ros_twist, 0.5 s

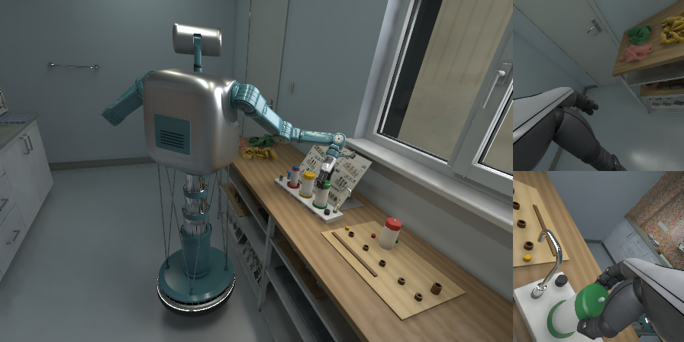R 177 -620 153, 0 0 -100, -95 30 0, 54, tips 16 11 124, 24 79 125, 6 80 126. L 329 482 281, 0 0 -100, -100 0 0, 96, tips 15 12 123, 21 -106 124, 4 -106 125. Base. Camera -1023 -697 741, 85 31 -43, 38 -92 8

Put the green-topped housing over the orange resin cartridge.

right_twist: {linear: {x: 0.003, y: -0.002, z: 0.000}, angular: {x: 0.00, y: 0.00, z: 1.36}}
right_gripper: {position: 0.067}
right_thumb: {thumb_x: -0.001, thumb_y: -0.019, thumb_z: 0.000}
right_index: {index_x: 0.000, index_y: 0.019, index_z: 0.000}
right_middle: {middle_x: -0.001, middle_y: 0.019, middle_z: 0.001}
left_twist: {linear: {x: 0.000, y: 0.000, z: 0.000}, angular: {x: 0.00, y: 0.00, z: 0.00}}
left_gripper: {position: 0.096}
left_thumb: {thumb_x: 0.000, thumb_y: 0.000, thumb_z: 0.000}
left_index: {index_x: 0.000, index_y: 0.000, index_z: 0.000}
left_middle: {middle_x: 0.000, middle_y: 0.000, middle_z: 0.000}
cmd_vel: {linear: {x: 0.000, y: 0.000}, angular: {z: 0.000}}
